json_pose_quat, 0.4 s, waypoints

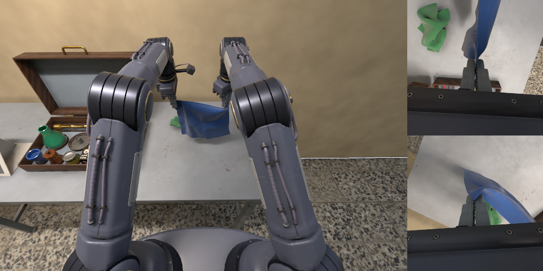R 607 -89 297, 0 1 -100, -65 76 0, 2. L 605 117 298, 0 -8 -100, -100 -1 0, 2. Base. Head 0 52. Camera 50 0 800, 62 0 -79, 0 -100 0
{"right": {"position": [0.607, -0.089, 0.297], "rotation": [0.001, -0.345, 0.939, 0.003], "gripper": 0.002}, "left": {"position": [0.605, 0.117, 0.298], "rotation": [0.029, 0.709, -0.704, 0.030], "gripper": 0.002}, "base": [0.000, 0.000, 0.000], "head": [0.000, 0.901]}

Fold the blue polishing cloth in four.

{"right": {"position": [0.605, -0.089, 0.294], "rotation": [0.001, -0.345, 0.939, 0.002], "gripper": 0.000}, "left": {"position": [0.604, 0.117, 0.295], "rotation": [0.029, 0.708, -0.705, 0.030], "gripper": 0.000}}
